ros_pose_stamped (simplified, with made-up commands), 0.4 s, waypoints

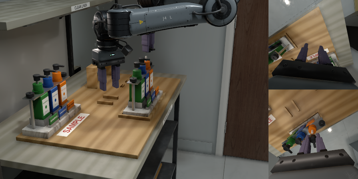R 230 -94 245, 0 0 -100, -37 -93 0, 22. L 262 273 201, 0 0 -100, 62 79 0, 37. Base. Camera -142 1289 580, 28 -90 -34, -95 -30 0
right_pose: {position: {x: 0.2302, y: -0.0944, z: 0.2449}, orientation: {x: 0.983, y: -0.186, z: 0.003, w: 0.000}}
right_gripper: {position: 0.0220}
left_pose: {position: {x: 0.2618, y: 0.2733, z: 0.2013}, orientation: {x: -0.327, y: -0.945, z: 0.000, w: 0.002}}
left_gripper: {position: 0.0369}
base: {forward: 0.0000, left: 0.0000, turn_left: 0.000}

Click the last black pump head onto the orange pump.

right_pose: {position: {x: 0.2294, y: -0.0919, z: 0.2414}, orientation: {x: 0.986, y: -0.169, z: -0.001, w: 0.002}}
right_gripper: {position: 0.0000}
left_pose: {position: {x: 0.2621, y: 0.2728, z: 0.2010}, orientation: {x: -0.327, y: -0.945, z: 0.000, w: 0.001}}
base: {forward: -0.0001, left: -0.0001, turn_left: 0.000}
